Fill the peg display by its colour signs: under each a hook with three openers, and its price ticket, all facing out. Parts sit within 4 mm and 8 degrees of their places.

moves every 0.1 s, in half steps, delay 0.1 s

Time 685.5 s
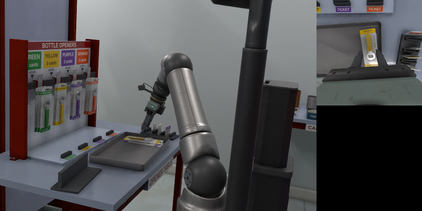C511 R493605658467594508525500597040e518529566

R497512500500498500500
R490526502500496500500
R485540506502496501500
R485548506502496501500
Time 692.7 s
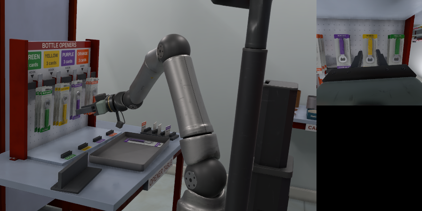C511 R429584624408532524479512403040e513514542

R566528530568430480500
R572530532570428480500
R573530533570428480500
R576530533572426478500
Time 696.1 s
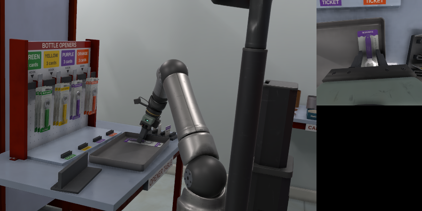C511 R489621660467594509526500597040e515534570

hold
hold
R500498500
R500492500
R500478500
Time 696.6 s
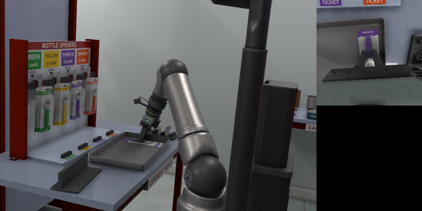C511 R489621660467594509526500597023e515534570

R499450502
R497424500499502502500
R489414494486514504500
R479420491472528509500
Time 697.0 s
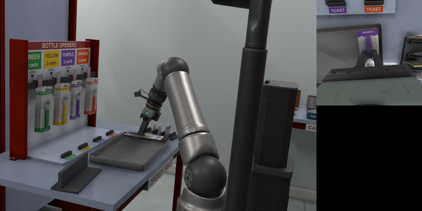C511 R488610660467594509527500596023e516532568

R462444487455546515500
R447464483440562521500
R438476481430570523500
R435478481426574525500
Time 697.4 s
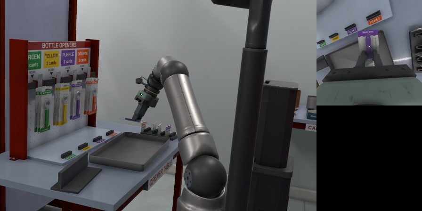C511 R480597657457590492555533577023e516537573

R434480483426576525500
R433478484424576524500e499508504
R434476486424576524500e496490492
R434478490426576525500e496472479
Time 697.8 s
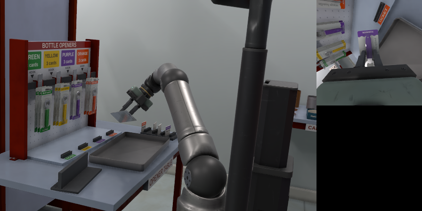C511 R466592653432570477571571507023e517543577

R437476493427576524500
R438478494426576522500
R438478497426576522500
R440480498426576522500
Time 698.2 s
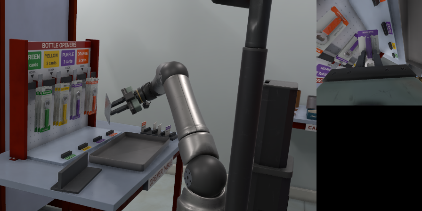C511 R453587652413548487545566440023e516535571

R438482501428574522500
R437484505435568520500
R441488506449552515500
R450492508466536511500
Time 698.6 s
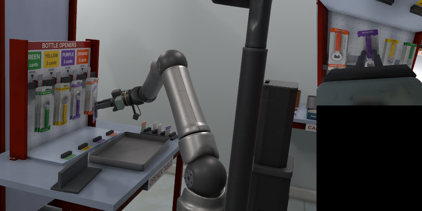C511 R438583652408532521483517403023e512525560

R468496508483518505500
R485496503496506502500
R496498502
hold
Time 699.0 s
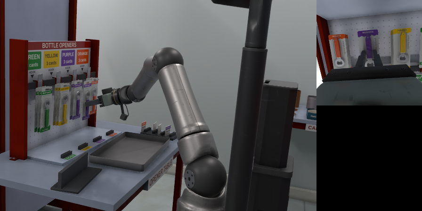C511 R430582653411532532466500406023e510524557

hold
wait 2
R496498502
R493498502
R489498504500498500500
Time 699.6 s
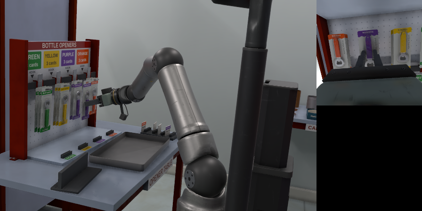C511 R430582653411532532466500406023e509524557

R486500504
R483504505
R482506506
R482504506
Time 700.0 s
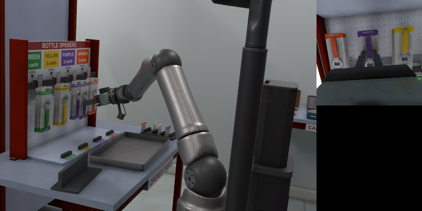C511 R427582654410532531467500405023e508526559

R482502506
R488502506
R492504504
R496500502
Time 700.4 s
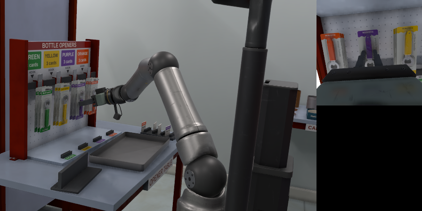C511 R423583656411532531467500406023e506528560

hold
hold
R500500500502500501518
hold
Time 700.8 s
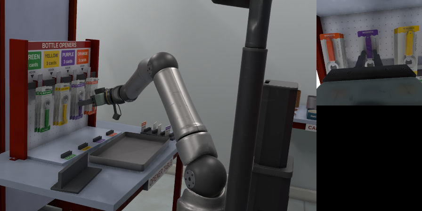C511 R422583656410532531467500406023e506528560

R500500500500500500500
hold
R503500500
R510500498
R522500492
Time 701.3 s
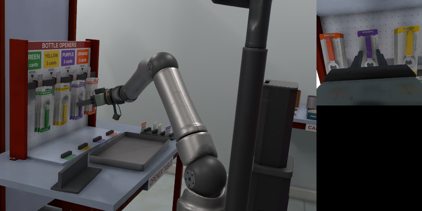C511 R423583656410532531467500406041e506528560

R544500484
R562502478501498498500
R563502476509484495500
R557508477520468491500
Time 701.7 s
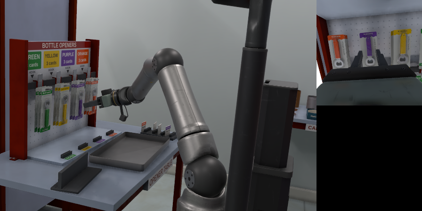C511 R430583653410531531467501406041e510524558

R558516475535446485500
R564522469548426479522e512534543
R572526468554416474500
R575528468557412474500
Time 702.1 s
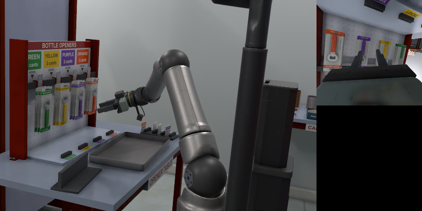C511 R445586647407537504506528404042e515527563

R581530470558410472500
R582532471558410472500
R583530474558410472500
R584530478558410472500
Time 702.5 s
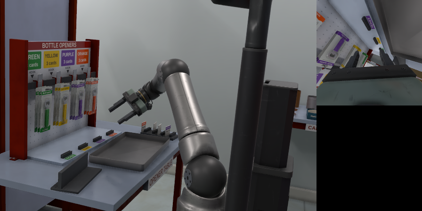C511 R462592640427561469567554450063e516534571

R585530481560408474500
R585528487558408472500
R586526489558410472500
R582524491558412472500
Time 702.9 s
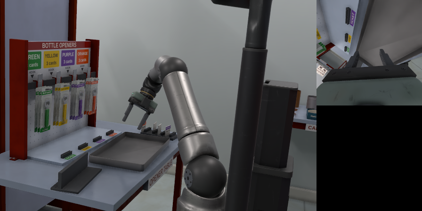C511 R481598636466588466586543528063e514531567

R573520495553420476500
R561516498545432480500
R540508499530456485500
R517504498515478491500
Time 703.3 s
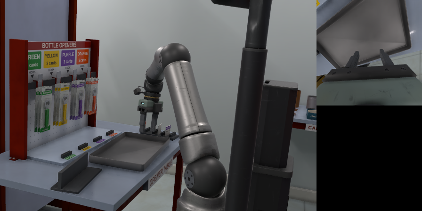C511 R498603634496600493556508583063e515519553

R507502501507492495500
R502500501
R500500500500500500500
hold
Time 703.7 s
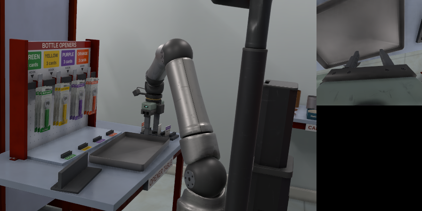C511 R500604634500600500547500588063e516517549

B500499500
B500492500
B500481500
B500468500
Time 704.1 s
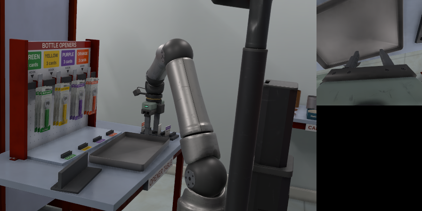C511 R501604636500600500547500588063e516517551

B500456500
B501447500
B501442500
B500439500
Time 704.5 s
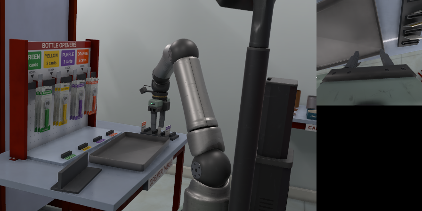C511 R507604655500600500547500588063e522517568

R500500500 B500440500
B501444500
B501451500
B500460500
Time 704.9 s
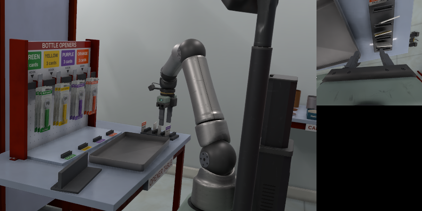C511 R515604677500600500547500588063e531517593

B500471500
B500485500
hold
hold
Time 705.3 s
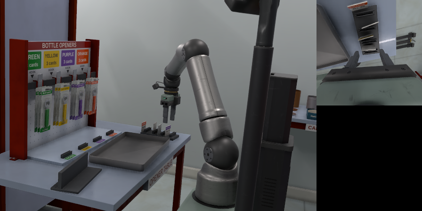C511 R520604690500600500547500588063e535517606

hold
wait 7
R498500499
hold
hold
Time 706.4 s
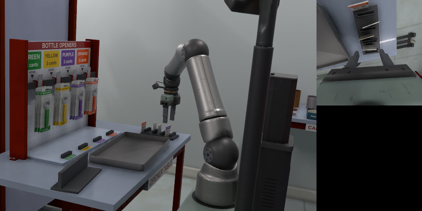C511 R519604690500600500547500588063e535517605

hold
R501504498
R501510498
R500522500
R499534502
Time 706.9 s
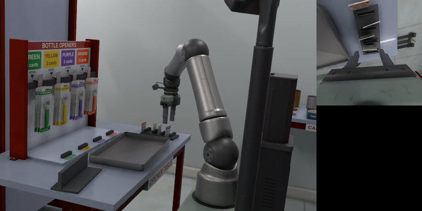C511 R520605689500600500547500588063e535517605

R500538500
R500536500
R500524500
R500512500
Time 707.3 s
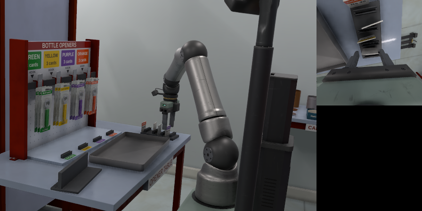C511 R519612689500600500547500588063e534519607

R501506498
R500502500
hold
hold
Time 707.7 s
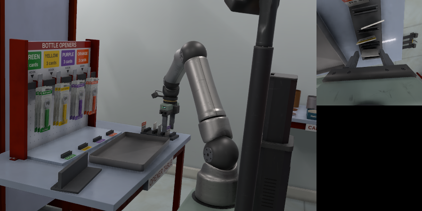C511 R519614689500600500547500588063e534519608

R500500500500500500460
R500500500500500500460
R500500500500500500460
R500500500500500500490
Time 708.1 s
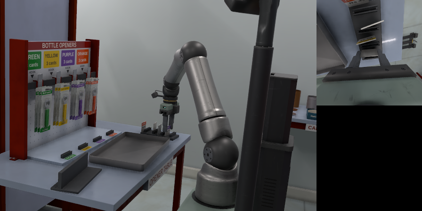C511 R519614689500600500547500588049e534519608

R500500500500500500490
R500494500500500500490
R500484500
R500462500
R500442500
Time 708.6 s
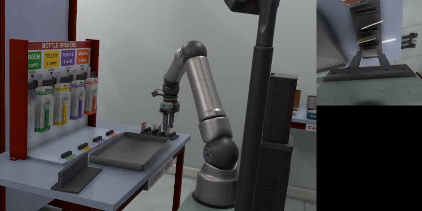C511 R519612689500600500547500588049e534519607

R495438496
R486450489
R460470473500498500500
R435490456500496500500
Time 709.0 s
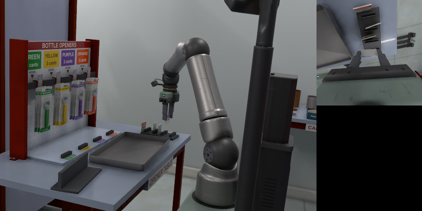C511 R517599688500600500547500588049e535516603

R415500439500494500500
R403502429500492500500
R397502424500492500500
R397502424500492500500
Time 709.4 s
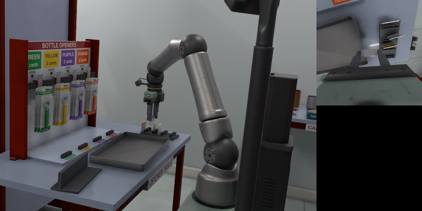C511 R497599674500600500543500590049e532513595

R395502426500492500500
R395504426499492502500
R394506428499494502500
R394506430500494500500
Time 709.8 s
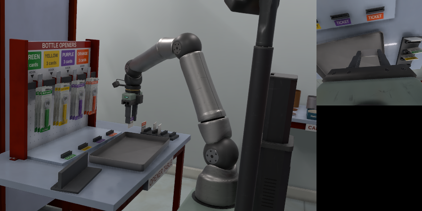C511 R474600657500600500537500593049e526512589

R399512444500494500500
R406518463499494502500
R422526486
R440528501
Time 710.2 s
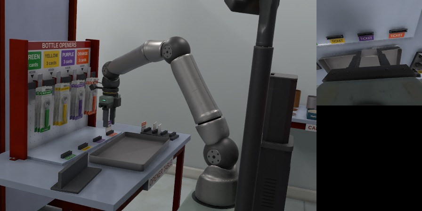C511 R452603646500600500533500594049e517516587

R457524509
R468518511
R481512508
R492506504
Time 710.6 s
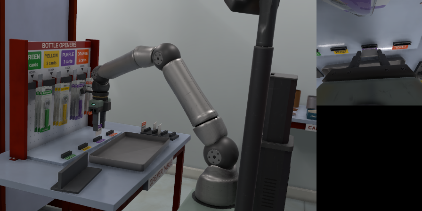C511 R444608648500600500533500594049e509522591

hold
hold
hold
R500500500501500498500
hold
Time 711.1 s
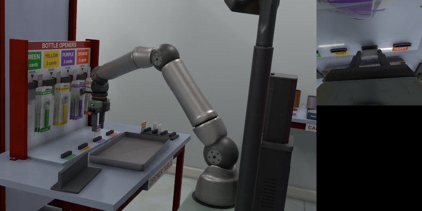C511 R443608648500600500533500594049e508523591

hold
hold
R500504503
R500506503502498501500
R500508500
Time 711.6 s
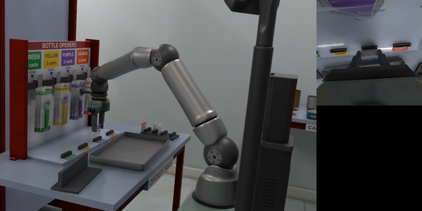C511 R443609648500600500533500594049e508523591

R501510498
R500514500
R500514500
R500514500
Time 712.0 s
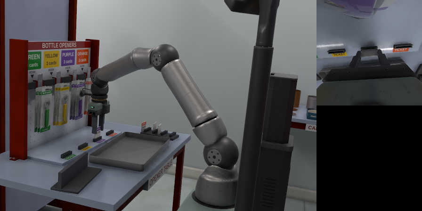C511 R443611649500600501532499595049e508523591

R500512500
R500510500
R500506500
hold
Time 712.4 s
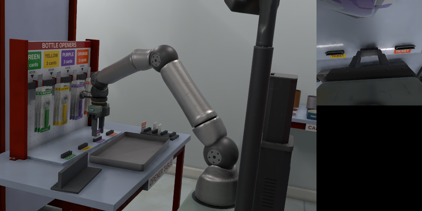C511 R443614648500600501533499595049e507524592

hold
R500500500500500500513
hold
hold
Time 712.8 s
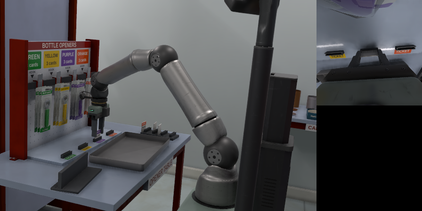C511 R443614649500600501532499595062e507524592

hold
hold
R506496499
R513490497
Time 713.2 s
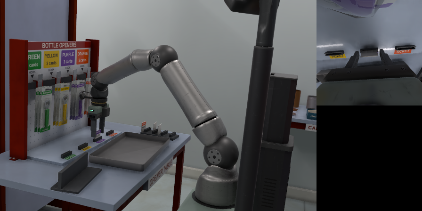C511 R443614648500600501532499595062e507524592

R529474490
R544460484
R557454484500506500500
R559458491498516499500
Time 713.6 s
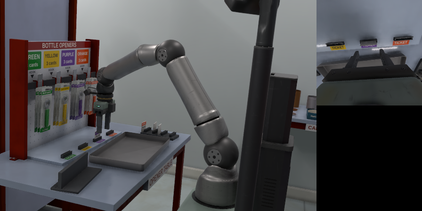C511 R451607646499600501533499594062e512519589

R558470508498540499500
R556484530500564500500
R558496546500584500500
R559500555500598500500
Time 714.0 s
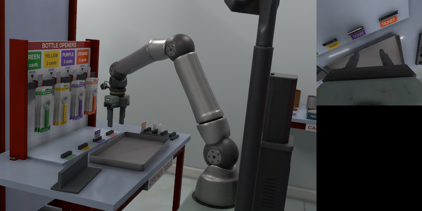C511 R464602650500600501565499576062e520513585

R560504556500604500500
R562502557500606500500
R562502557500606500500
R562502560500606500500
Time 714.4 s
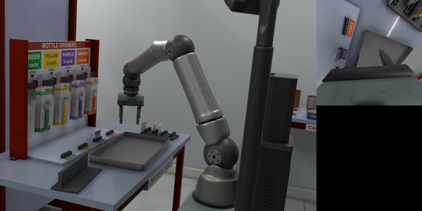C511 R477602662500600501600500506062e520514587

R562502560500606500500
R562504557500606500500
R562504557500604500500e481520523
R562502557500604500500
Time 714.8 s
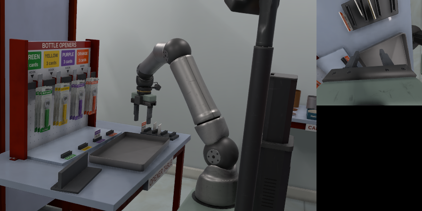C511 R491603675500600500572500431062e518517592

R559502558500604500500
R559502558503604500500
R554502551501592498500
R544502541500574500500
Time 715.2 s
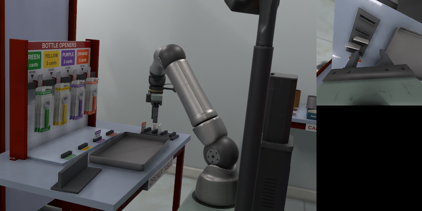C511 R504603688500600500502500400062e514523600

R528502525500548500500
R513500513500524500500
hold
R502500501502502501500
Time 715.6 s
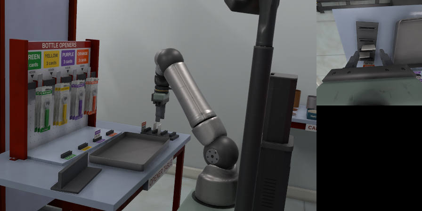C511 R510604693500600499471499404062e513527605

hold
R500500500
hold
hold
